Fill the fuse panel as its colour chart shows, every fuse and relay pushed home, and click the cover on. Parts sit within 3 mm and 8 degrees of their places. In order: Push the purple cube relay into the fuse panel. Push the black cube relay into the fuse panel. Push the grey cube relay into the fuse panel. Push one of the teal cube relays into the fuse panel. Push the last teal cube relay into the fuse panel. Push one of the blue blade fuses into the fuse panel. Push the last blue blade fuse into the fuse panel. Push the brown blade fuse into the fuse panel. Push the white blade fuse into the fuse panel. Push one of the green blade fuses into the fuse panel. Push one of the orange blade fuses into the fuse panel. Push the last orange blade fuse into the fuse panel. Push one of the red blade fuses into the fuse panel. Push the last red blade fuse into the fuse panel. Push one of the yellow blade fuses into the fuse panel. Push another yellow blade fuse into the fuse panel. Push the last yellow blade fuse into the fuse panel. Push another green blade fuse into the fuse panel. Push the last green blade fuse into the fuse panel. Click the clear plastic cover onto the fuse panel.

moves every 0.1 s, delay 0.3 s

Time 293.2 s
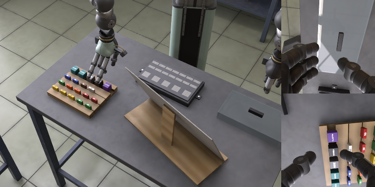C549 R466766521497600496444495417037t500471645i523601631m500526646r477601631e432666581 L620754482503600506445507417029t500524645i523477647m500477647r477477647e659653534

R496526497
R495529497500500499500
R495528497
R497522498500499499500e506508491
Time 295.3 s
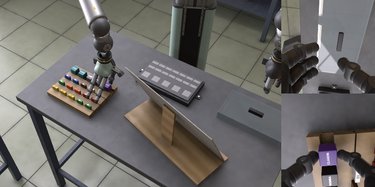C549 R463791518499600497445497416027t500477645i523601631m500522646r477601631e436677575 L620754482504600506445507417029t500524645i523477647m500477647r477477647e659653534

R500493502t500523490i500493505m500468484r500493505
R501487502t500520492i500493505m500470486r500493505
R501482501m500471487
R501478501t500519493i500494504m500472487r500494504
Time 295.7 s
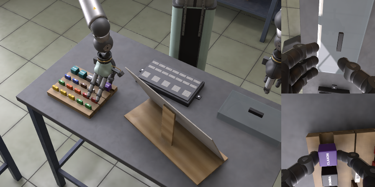C549 R463791518499600497445497417021t500479644i523596635m500518645r477596635e435677575 L620755482503600506445507417029t500524645i523477647m500477647r477477647e659653534

R503471504500496500500t500518493
R505468507500491500500m500473488e495484505
R508474512500486500500t500517494m500474489e496484506
R512483515500481500500m500475489e496491506
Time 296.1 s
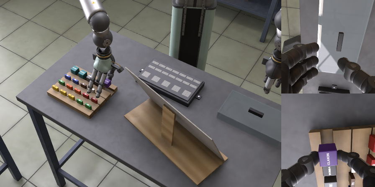C549 R463785518499600497445497417021t500479644i523590639m500519646r477590639e434674577 L620755482504600506445507417029t500524645i523477647m500477647r477477647e659653533

R514490518501476501500t500516494
R516494520501472501500m500476490
R518496519500471500500t500515494m500477490
R519498518500471500500
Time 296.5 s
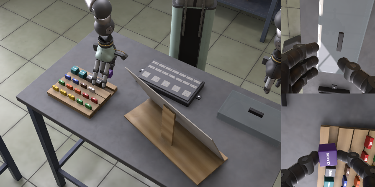C549 R466773522500600496463496407022t500479644i523586642m500519646r477586642e431668581 L620754482503600506445507417029t500524645i523477647m500477647r477477647e659653534

R519499518500471500500
R520499517500471500500e502496496
R521500516500471500500
R523500514500471500500
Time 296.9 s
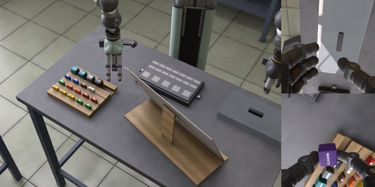C549 R472771529500600496500496400022t500479644i523586642m500519646r477586642e430667584 L620755482504600506445507417029t500524645i523477647m500477647r477477647e659653534

R523500513500471500500
R524498510500472500500
R525499508500472500500e512496482
R525499506500471500500
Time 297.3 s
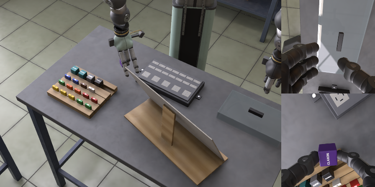C549 R482772537502600497548496412022t500479644i523586642m500519646r477586642e431666582 L620755482504600506445507417029t500524645i523477647m500477647r477477647e658653533

R525499503500471500500
R526498500500472500500
R526500498500471500500
R525499495500471500500
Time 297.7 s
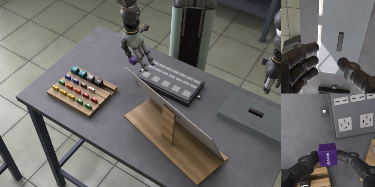C549 R493772540503600498581496442022t500479644i523586642m500519646r477586642e435666576 L620755482504600506445507417029t500524645i523477647m500477647r477477647e659654534

R524499493500472500500e519496478
R524499492500472500500e520494478
R523499490499471500500e522496479
R522499489499471500500e521497481
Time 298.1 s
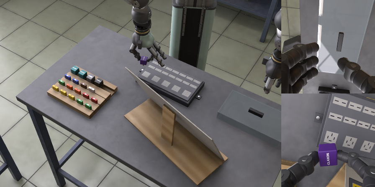C549 R504771539504600500598496482022t500479644i523586642m500519646r477586642e442665567 L620755482504600506445507417029t500524645i523477647m500477647r477477647e659654534

R521499487500471500500e524498481
R520499486500472500500t500518493m500473488e524496482
R519499486500472500500t500526488m500462479e525496483
R519499485499472499500t500527487m500461477e524495485
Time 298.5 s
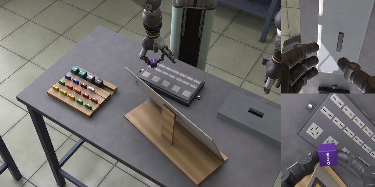C549 R514772534504600501597496526022t500479644i523586642m500519646r477586642e451663557 L620755482503600506445507417029t500524645i523477647m500477647r477477647e659653534

R517501486499474499500m500461477e523498487
R514502487500478500500t500527487
R510504491500484500500
R506505494500489500500
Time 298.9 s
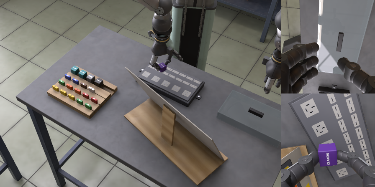C549 R522771529503600503580496559021t500479644i523586642m500518646r477586642e462661550 L620754482503600506445507417029t500524645i523477647m500477647r477477647e659653534

R502504498499494500500
hold
hold
hold
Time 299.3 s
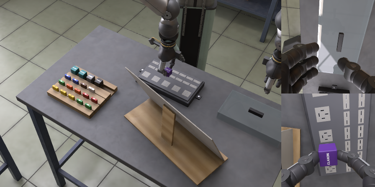C549 R528774523503600504558495581021t500480644i523586642m500518646r477586642e469661547 L620755482503600506445507417029t500524645i523477647m500477647r477477647e659653534

hold
hold
hold
R499499501
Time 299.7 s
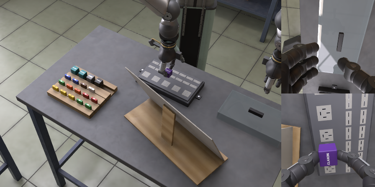C549 R528774523503600503556496583021t500480644i523586642m500518646r477586642e469661546 L620755482503600506445507417029t500524645i523477647m500477647r477477647e659653534

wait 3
R498509502501499501500
R497520503
R497524504501499501500
R497522504501499501500
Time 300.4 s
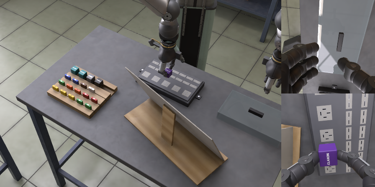C549 R528774523503600503556496583021t500480644i523586642m500518646r477586642e469661547 L620755482503600506445507417029t500524645i523477647m500477647r477477647e659653534

R498513503
R499503502
hold
hold
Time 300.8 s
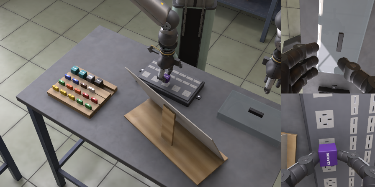C549 R526784524501600506555495583021t500480644i523586642m500518646r477586642e471667545 L620755482503600506445507417029t500524645i523477647m500477647r477477647e659653534

hold
R500500500
R500501500
R500503501
R500505501
